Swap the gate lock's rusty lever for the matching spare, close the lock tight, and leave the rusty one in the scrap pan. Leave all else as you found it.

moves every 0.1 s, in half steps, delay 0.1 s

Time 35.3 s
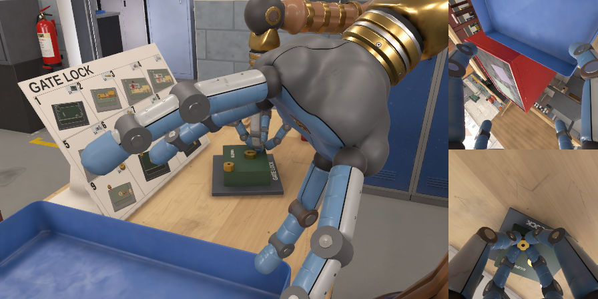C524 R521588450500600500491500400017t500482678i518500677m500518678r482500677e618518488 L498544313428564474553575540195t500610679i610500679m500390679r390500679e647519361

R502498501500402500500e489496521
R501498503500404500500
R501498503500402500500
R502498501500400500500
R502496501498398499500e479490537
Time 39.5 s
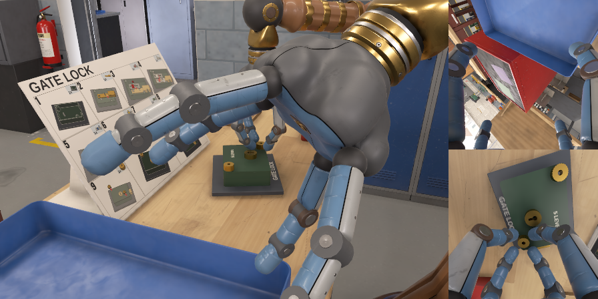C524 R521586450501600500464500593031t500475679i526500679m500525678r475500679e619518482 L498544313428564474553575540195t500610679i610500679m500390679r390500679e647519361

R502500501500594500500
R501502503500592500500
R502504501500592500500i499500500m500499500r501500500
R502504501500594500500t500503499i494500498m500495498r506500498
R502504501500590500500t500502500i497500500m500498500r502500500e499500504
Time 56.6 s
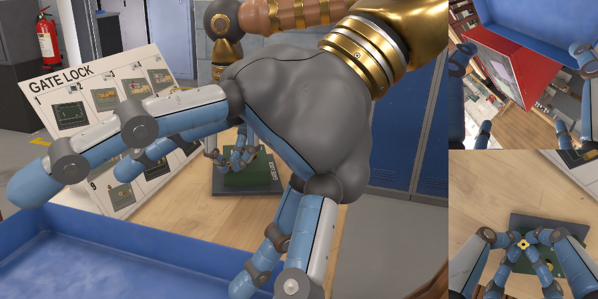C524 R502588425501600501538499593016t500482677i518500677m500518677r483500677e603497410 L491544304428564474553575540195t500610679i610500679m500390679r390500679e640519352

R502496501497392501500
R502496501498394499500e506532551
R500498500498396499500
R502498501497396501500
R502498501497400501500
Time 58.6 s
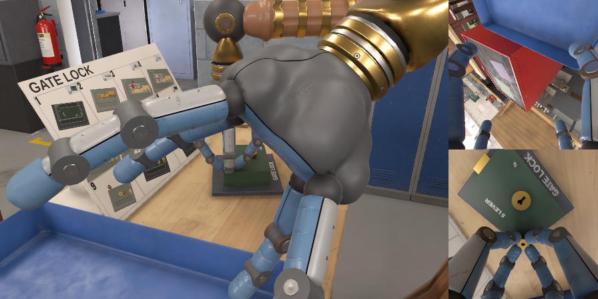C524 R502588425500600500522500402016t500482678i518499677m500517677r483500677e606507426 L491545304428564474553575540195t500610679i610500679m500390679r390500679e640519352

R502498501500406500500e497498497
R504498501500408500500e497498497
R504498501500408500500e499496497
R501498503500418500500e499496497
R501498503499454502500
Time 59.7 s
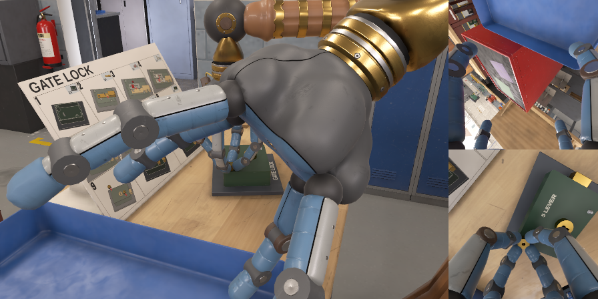C524 R502588425500600500594500467018t500482678i519499677m501518677r483501677e606507427 L491544304428564474553575540195t500610679i610500679m500390679r390500679e640519352

R503490503500546500500t500498500i501500500m500501500r499500500
R501492503500586500500t500498500i501500500m500502500r498500500
R502496501500604500500t500497500i503500500m500503500r497500500
R502498501500606500500t500497500m500503500r496500500
R503500503500606500500t500497501i503501501m500503501r496500501
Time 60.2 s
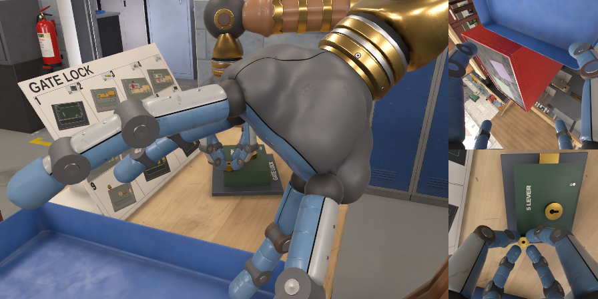C524 R502587425500600500555500416024t500478678i522499678m501521677r480501677e605501416 L491544303428564474553575540195t500610679i610500679m500390679r390500679e640519352

R503498503500608500500m499503501r496500501
R502498501501608498500t500498500i502501501m499503501
R502498501503606499500t500499500
R502498501503606499500t500499500
R502498501500606500500i501500500
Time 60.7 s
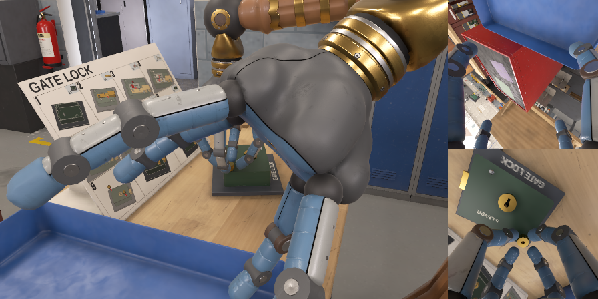C524 R502587425500600500456500410031t500475678i525500679m500525678r475501678e601491403 L491544304428564474553575540195t500610679i610500679m500390679r390500679e640519352

R502498501500606500500
R503498503503606499500
R501496503503606499500r499499500
R501498503500604500500e468452470
R502498501500600500500
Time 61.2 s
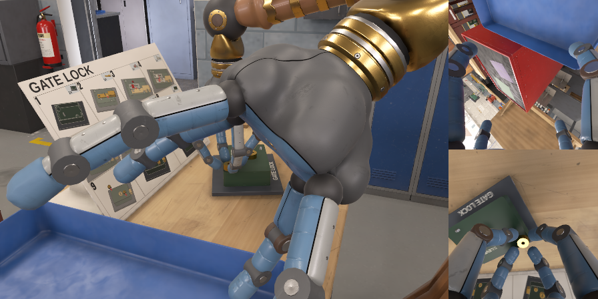C524 R502587425500600500400500490032t500474679i525500679m500525678r475500678e594478394 L491544304428564474553575540195t500610679i610500679m500390679r390500679e640519352

R502498501502596501500e483476488
R502496501502594501500e496494499
R506498502500594500500e499502504
R503498503500594500500e497502503
R503500503500594500500e497502503
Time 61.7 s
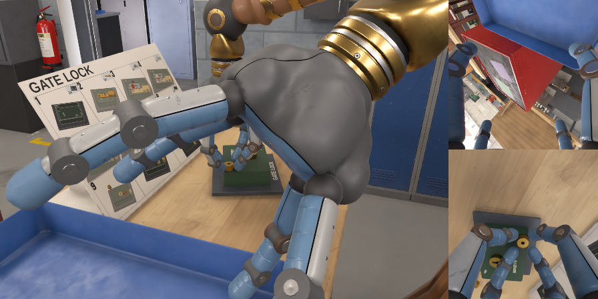C524 R502587425500600500433500574032t500474679i526500679m500525678r474500678e592475392 L491544304428564474553575540195t500610679i610500679m500390679r390500679e640519352

R502498501500592500500e497502503
R502498501500592500500e497502503
R501500503500594500500e497502503
R501498503499594502500e497502501
R504500501499592502500e499502502
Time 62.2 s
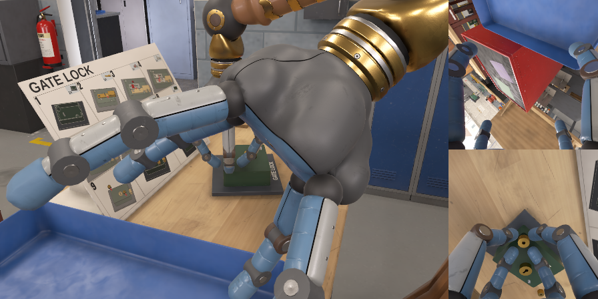C524 R502587425501600500516500599032t500474679i526500679m500525678r474500678e592475392 L491545303428564474553575540195t500610679i610500679m500390679r390500679e640519352

R504502501500592500500e499504504
R503504503500594500500e498506506
R501504503500594500500t500503498i495500498m500495498r504500498e498506506
R502504501500590500500t500503500i498500500m500498500r502500500e500506506
R502502501500560500500t500504501i496500501m500497501r503500501
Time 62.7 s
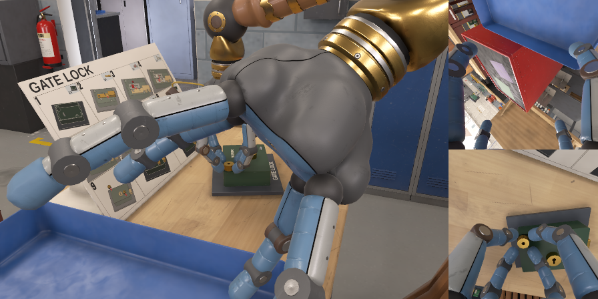C524 R502588425500600500587500549028t500476678i523500678m500523678r476500677e592477393 L491544304428564474553575540195t500610679i610500679m500390679r390500679e640519352

R502500501500524500500m500498501
Rt500504501i496500501m500496501r504500501
Rt500501500i499500500m500499500r502500500
Rt500505497i494500497m500494497r506500497
Rt500508495i489500494m500490494r510500494
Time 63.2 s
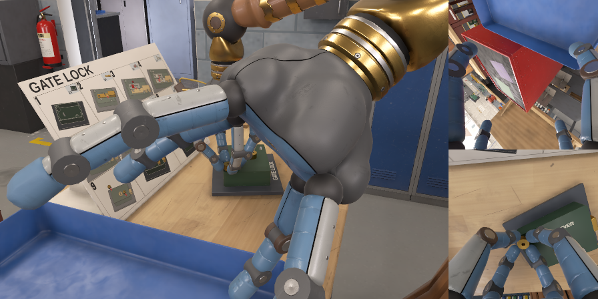C524 R502588425500600500595500531021t500480679i520500679m500520679r479500679e592476393 L491544304428564474553575540195t500610679i610500679m500390679r390500679e640519352

Rt500509496i487500494m500488494r511500494
R502498501499496502500
R503498499499464502500t500508496i488500494m500488494r511500495e513520513
R504498499500422500500i487499493m501487493r512500494
R504498501498400499500t500508495r511500494
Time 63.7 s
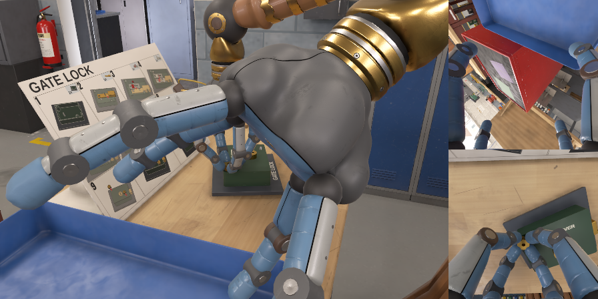C524 R502588425500600501587500549017t500482678i518500678m500519678r482500677e595480395 L491544304428564474553575540195t500610679i610500679m500390679r390500679e640519352

R502498501498394499500m500487493
R502498501500394500500
R502498501498394499500e520546541
R502498501498392499500
R502498501498392499500
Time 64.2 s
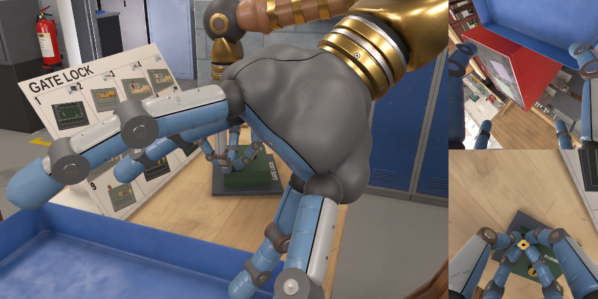C524 R502588425500600501504499600017t500482678i518500678m500518678r482500677e601492405 L491545304428564474553575540195t500610679i610500679m500390679r390500679e640519352

R502498501498394499500
R502498501497394501500e512538551
R502498501497394501500
R502498501498394499500
R501498503498394499500
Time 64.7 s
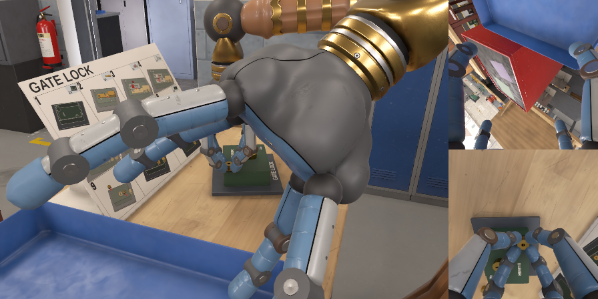C524 R502588425500600501416500555017t500482678i517500678m499518678r481500678e605502418 L491544304428564474553575540195t500610679i610500679m500390679r390500679e640519352

R501498503498400499500e501526547
R502498501498406499500
R502498501498406499500e499512523
R502498501497406501500e498502506
R502498501499408502500e498498499
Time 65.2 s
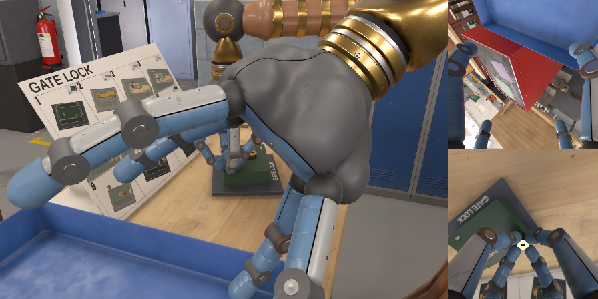C524 R502588425500600500407500464017t500482678i517500678m499518678r481499677e606507426 L491544304428564474553575540195t500610679i610500679m500390679r390500679e640519352

R502498501500408500500e496498499
R502498501500406500500m502488493r512501493e494498498
R502498501500406500500e496498499
R502498501500406500500e496498499
R502498501500406500500e497498497
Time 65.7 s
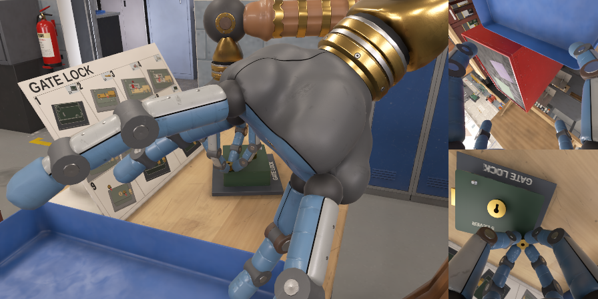C524 R502588425500600500470500405017t500482678i518499678m500517677r482499677e606507427 L491544304428564474553575540195t500610679i610500679m500390679r390500679e640519352

R502498501500408500500e497498497
R502498501499408502500m501489494r511501494e499498497
R502498501499406502500e499498497
R502498501500406500500e497498497
R502498501500408500500e495498496
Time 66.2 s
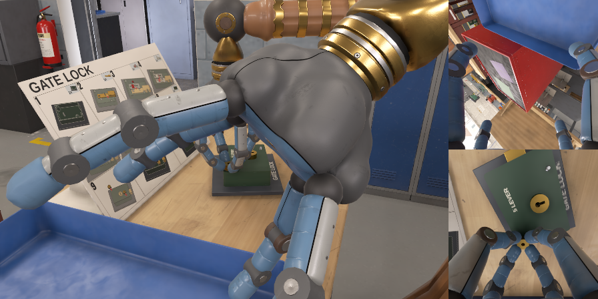C524 R502588425500600500556500417017t500482678i518499678m501517677r482499677e606507427 L491544304428564474553575540195t500610679i610500679m500390679r390500679e640519352

R502498501500408500500e497498497
R502498501500422500500e496498499
R502498501499458502500i486501492m500489494
R502498501499488502500
hold
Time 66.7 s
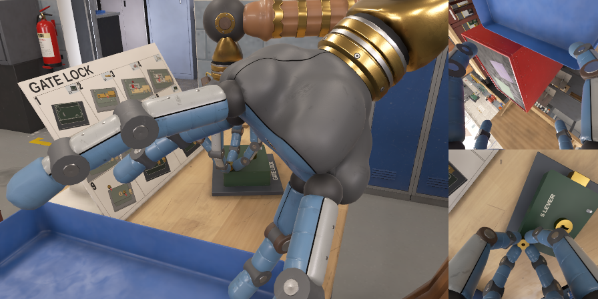C524 R502588425500600500594500467017t500482678i518499678m501518677r482500677e606507427 L491544304428564474553575540195t500610679i610500679m500390679r390500679e640519352

hold
Rt500505498i492501496m500493497r506500497
R502496501t500501500i498500500m500499500r501500500
R502494501t500499500i501500500m500501500r499500500
R502492501500508500500t500499499i501500499m500501499r499500499
R502492501500546500500t500498499i501500499m500502499r498500499
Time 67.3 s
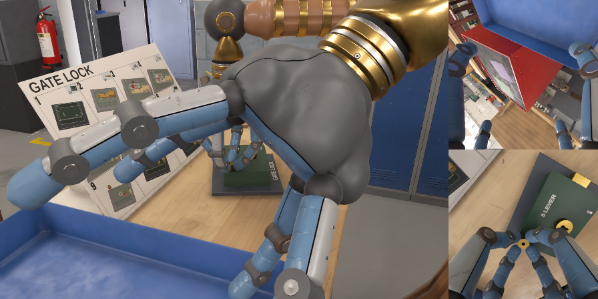C524 R502587425500600500594500465020t500480678i521499679m501519678r481500677e606507427 L491544304428564474553575540195t500610679i610500679m500390679r390500679e640519352

R501494503500588500500t500498499i502500499r497500500
R503496503500606500500t500497500i503500499m500503500
R504498501500608500500i502500500
R502498501500608500500t500498501i503500501m500503501r498500501
R501498503500606500500t500498501i502501501m499503501r497500501
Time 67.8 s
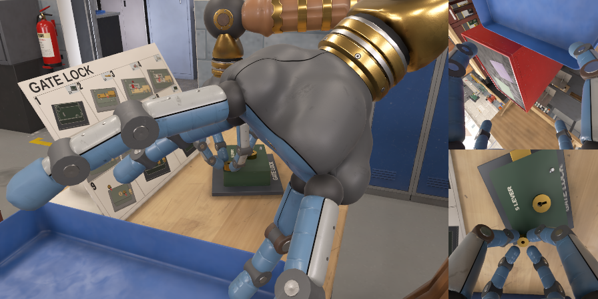C524 R502587425500600499526499404027t500477678i523499678m501523678r478500677e605500414 L491544303428564474553575540195t500610679i610500679m500390679r390500679e640519352

R503498503503606499500t500498501i502501501
R504498501503606499500r497500501
R502498501500606500500t500499500m500501501
R501498503500606500500i501500500
R502498501503606499500
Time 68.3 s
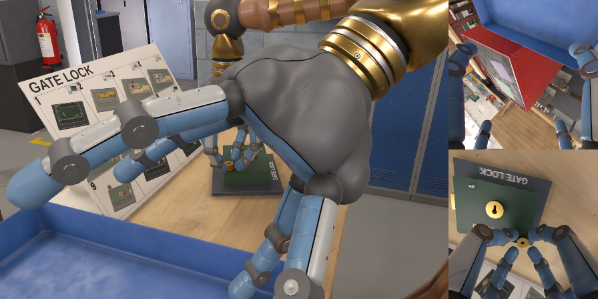C524 R502587425500600499431499427032t500475679i525500679m500525679r475500678e600489401 L491544303428564474553575540195t500610679i610500679m500390679r390500679e640519352

R502498501503606499500e469450462
R501498503500606500500
R501496503500604500500
R504496501502600501500
R504498501502598501500e483476488
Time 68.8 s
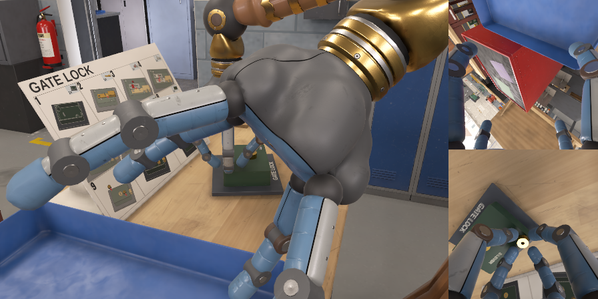C524 R502587425500600500402500519032t500474679i526500679m500525679r474500678e593476392 L491544304428564474553575540195t500610679i610500679m500390679r390500679e640519352

R502498501500596500500e490492499
R501498503500592500500e494500504
R503500503500592500500e497502503
R503500503500594500500e497502503
R502498501500594500500e497502503
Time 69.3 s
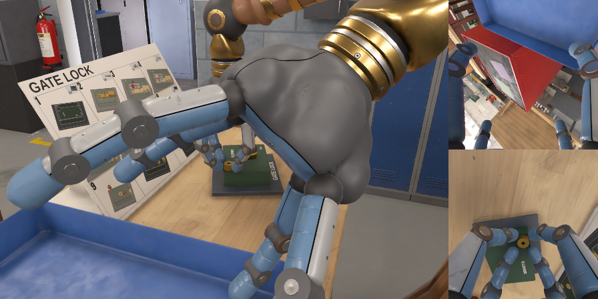C524 R502587425500600500455500589032t500474679i526500679m500525679r474500678e592475392 L491545304428564474553575540195t500610679i610500679m500390679r390500679e640519352

R502498501500592500500e497502503
R504498501500592500500e497502501
R503498503499594502500e499502502
R501500503499594502500e499502504
R502502501500592500500e498504506
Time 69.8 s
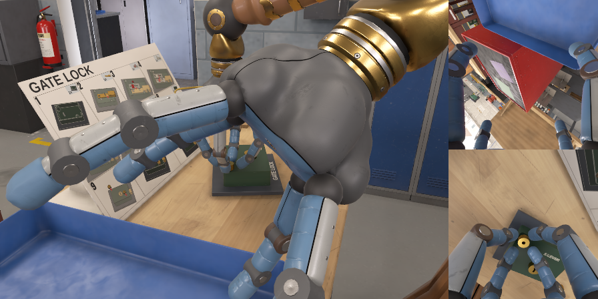C524 R502587425500600500542500591032t500474679i526500679m500525679r474500678e592475392 L491544303428564474553575540195t500610679i610500679m500390679r390500679e640519352

R502504501500592500500i499500500m500498499r501500500e498506506
R501504503500594500500t500504499i494500498m500493497r505500498e498506506
R502504501500592500500t500502500i497500500m500498500r502500500e498506506
R504502501500560500500t500504501i496500501m500497501r503500501
R504500501499522502500t500503501i497500501m500498501r502500501
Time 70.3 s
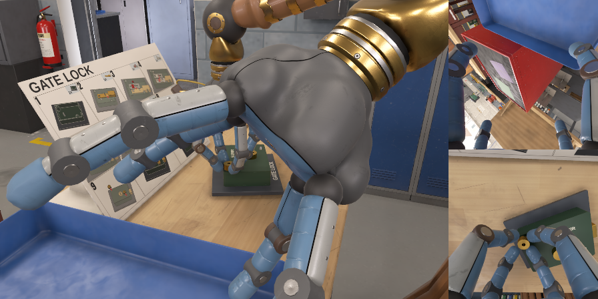C524 R502588425501600500594500534025t500477679i522500678m500522678r477500678e592476393 L491544304428564474553575540195t500610679i610500679m500390679r390500679e640519352

Rt500504500i497500500m500497500r504500500
R502500501t500503499i497500499m500497499r503500499
Rt500505497i492500496m500492496r507500496
Rt500508495i487500493m500487493r512500493
Rt500509495i486500492m500486492r512500493
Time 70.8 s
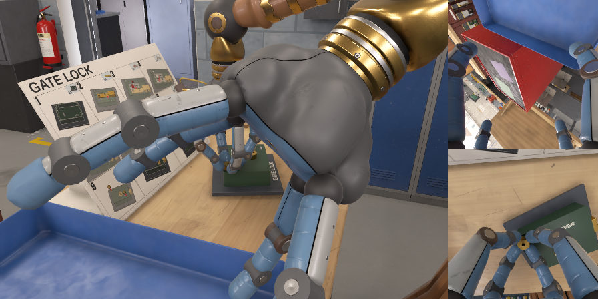C524 R502588425500600500595500532018t500482678i519500678m500519678r482500677e592476393 L491545304428564474553575540195t500610679i610500679m500390679r390500679e640519352

R502498501500498500500t500506496i488500494m500488494r509500495
R502498501500464500500t500504498i491500496m501491496r506501497
R502498501500422500500e520536523
R502498501500402500500t500505497i491500495m501491495r507501496
R502498501498396499500t500506497i489500494m501489494r509500496
R502498501498392499500t500508496i487500492m501486492r511500494
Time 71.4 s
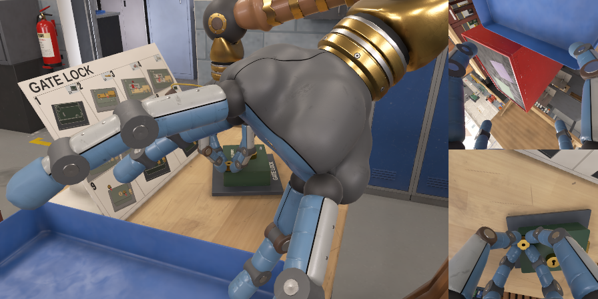C524 R502588425500600501561499579018t500482678i519500678m500519678r482500677e597485398 L491544304428564474553575540195t500610679i610500679m500390679r390500679e640519352

R502498501497392501500i487500493e522546541
R502498501497394501500t500507496r511501494
R502498501498394499500
R502498501498394499500
R502498501498394499500e513540549
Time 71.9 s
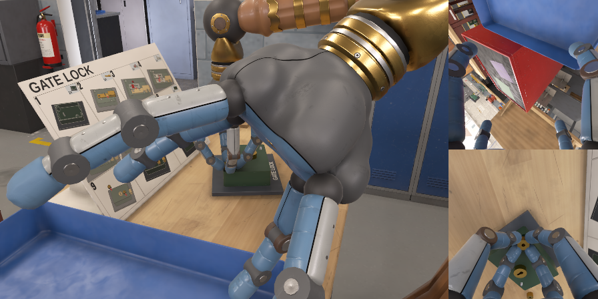C524 R502588425501600501464500593017t500482677i518500678m500519678r482500677e603496410 L491544304428564474553575540195t500610679i610500679m500390679r390500679e640519352

R502498501497392501500
R502498501497392501500
R502498501498396499500
R502498501498400499500e499522546
R502498501498404499500
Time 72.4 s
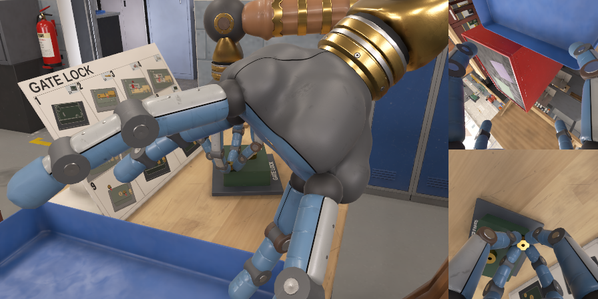C524 R502588425500600501402500518017t500482678i518500678m499518678r481500677e605505423 L491544304428564474553575540195t500610679i610500679m500390679r390500679e640519352

R502498501500406500500e498510525
R502498501497408501500e497502508
R502498501498408499500e498500499
R502498501500406500500e497498497
R502498501500406500500e497498497
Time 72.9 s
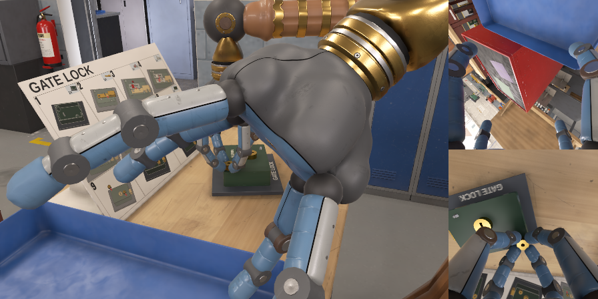C524 R502588425500600500425500433017t500482678i518499677m499518678r481499677e606507427 L491545304428564474553575540195t500610679i610500679m500390679r390500679e640519352

R502498501500408500500e497498497
R502498501500408500500e497498497
R502498501500406500500e497498497
R502498501498406499500e496498499
R502498501498408499500e496498499
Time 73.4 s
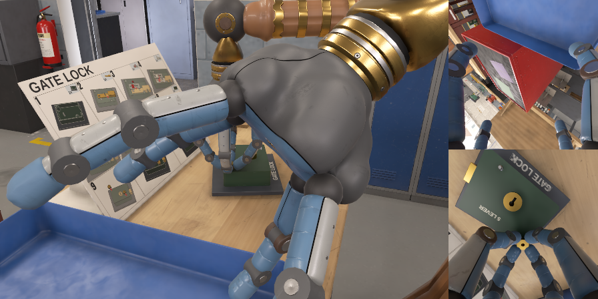C524 R502588425500600500506500400017t500481678i518499678m500517677r482499677e606507427 L491544304428564474553575540195t500610679i610500679m500390679r390500679e640519352

R502498501499408502500e499496497
R502498501499406502500e499496496
R502498501500406500500e497498497
R502498501500408500500e495498496
R502498501500422500500e497498497
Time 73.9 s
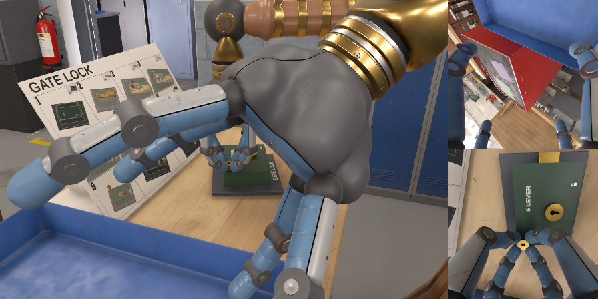C524 R502588425500600500582500443017t500481678i518499678m501517677r482500677e606507427 L491545304428564474553575540195t500610679i610500679m500390679r390500679e640519352

R502498501499458502500
hold
hold
R502496501500502500500t500507497i489501494m499490495r508500496
Rt500503499i495500498m500496498r504500498
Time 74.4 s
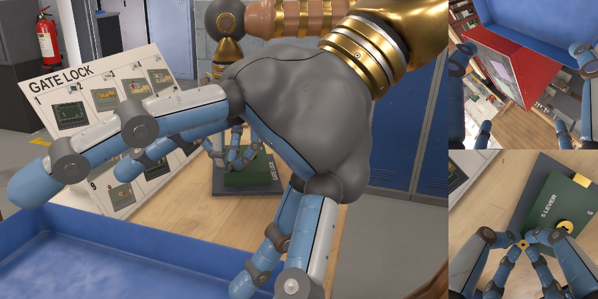C524 R502588425500600500595500468017t500481678i519499678m501518677r482500677e606507427 L491544304428564474553575540195t500610679i610500679m500390679r390500679e640519352

R502494501t500499500i501500500m500501500r499500500
R502492501500510500500
R501492503500548500500t500498499i501500499m500501499r498500499
R501492503500588500500t500498499i501500499m500502500r497500500
R501494503500604500500t500497500i502500500m500503500
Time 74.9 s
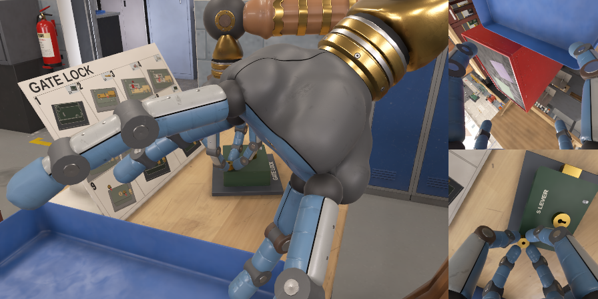C524 R502587425500600500578500437022t500479678i521498678m501520677r480500676e606505422 L491544303428564474552575540195t500610679i610500679m500390679r390500679e640519352

R503498503500608500500
R503500503500608500500i503501501m499503501r498500501
R504498501502606501500t500498501m499503501r497500502
R504498501503606499500m499503501r497500502
R501498503501606498500i502501500r497500501
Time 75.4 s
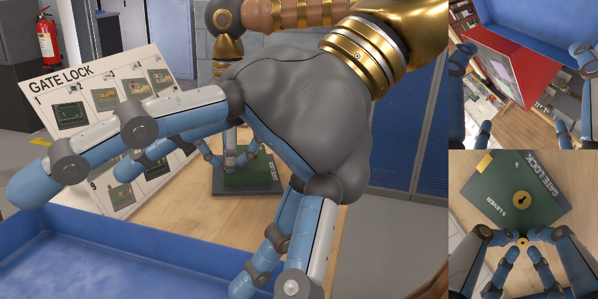C524 R502587425500600500486500401029t500475679i524499679m500524678r476500679e603496408 L491544304428564474553575540195t500610679i610500679m500390679r390500679e640519352

R501498503500608500500t500499500
R502498501502608501500m500501500
R502498501503606499500
R502498501501606498500
R503498503500606500500e469450468
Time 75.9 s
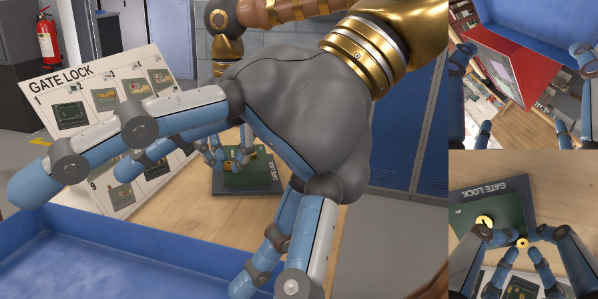C524 R502587425500600500408500461032t500474679i526500679m500525679r475500679e597484397 L491544303428564474553575540195t500610679i610500679m500390679r390500679e640519352

R503498503502604501500
R502498501502600501500
R502498501500596500500e481478487
R501496503500594500500e490494499
R503498503500594500500e497500501
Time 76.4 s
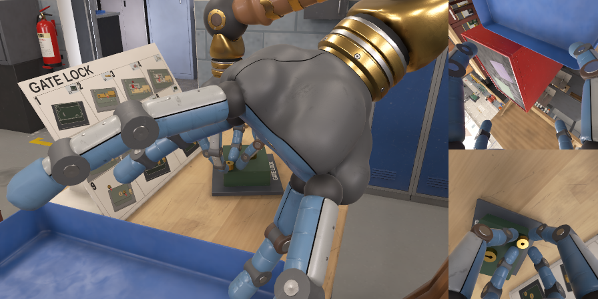C524 R502587425500600500415500553032t500474679i526500679m500525679r475500679e592475392 L491545303428564474553575540195t500610679i610500679m500390679r390500679e640519352

R504498501500594500500e497502503
R504500501500592500500e497502503
R502498501500592500500e497502503
R501498503500594500500e497502503
R501498503500594500500e497502503
